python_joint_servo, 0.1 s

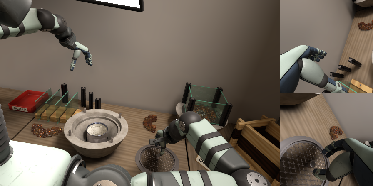R joints 135 86 51 122 59 7 -70, 440 -348 916, 0 0 -100, 97 26 0, 40, tips 13 13 104, 20 65 105, 5 66 105, -8 33 55. L joints 143 6 45 67 36 -40 -39, 601 34 1161, 1 1 -100, -87 50 0, 81, tips 13 10 103, 18 -89 104, 3 -89 105, -11 -90 102. Torso joints 686. Base. Camera -181 -263 1490, 88 4 -47, 10 -99 11
right.servo_j([2.358, 1.503, 0.897, 2.136, 1.036, 0.130, -1.229])
right.gripper.move(0.040)
right.move_thumb(0.013, 0.013, 0.104)
right.move_index(0.020, 0.065, 0.105)
right.move_middle(0.005, 0.066, 0.105)
right.move_ring(-0.008, 0.033, 0.055)
left.servo_j([2.498, 0.106, 0.782, 1.174, 0.623, -0.692, -0.682])
left.gripper.move(0.081)
left.move_thumb(0.013, 0.010, 0.103)
left.move_index(0.018, -0.089, 0.104)
left.move_middle(0.003, -0.089, 0.105)
left.move_ring(-0.011, -0.090, 0.102)
torso.move(0.686)
base.move(0.000, 0.000, 0.000)

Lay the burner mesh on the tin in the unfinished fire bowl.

right.servo_j([2.351, 1.508, 0.890, 2.139, 1.024, 0.140, -1.235])
right.gripper.move(0.039)
right.move_thumb(0.013, 0.014, 0.104)
right.move_ring(-0.008, 0.033, 0.056)
